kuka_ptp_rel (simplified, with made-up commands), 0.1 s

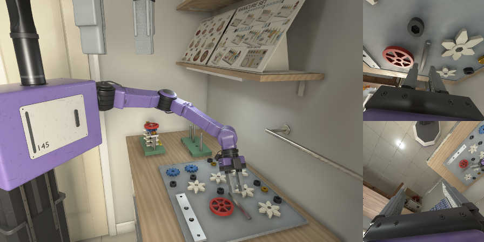R joints 157 -1 16 49 48 -139 66, 510 -166 581, 0 0 -100, 0 100 0, 94. L joints 76 58 84 74 98 54 118, 622 329 67, 33 -42 -85, 78 63 -1, 29. Torso joints 834. Base. Camera 702 -416 572, -37 88 -30, 92 39 1

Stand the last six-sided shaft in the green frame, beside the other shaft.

R: PTP_REL {A1 -0.13, A2 0.00, A3 -0.01, A4 -0.15, A5 0.03, A6 -0.07, A7 0.02}
L: PTP_REL {A1 0.03, A2 -0.09, A3 -0.02, A4 -0.06, A5 -0.03, A6 0.02, A7 0.05}
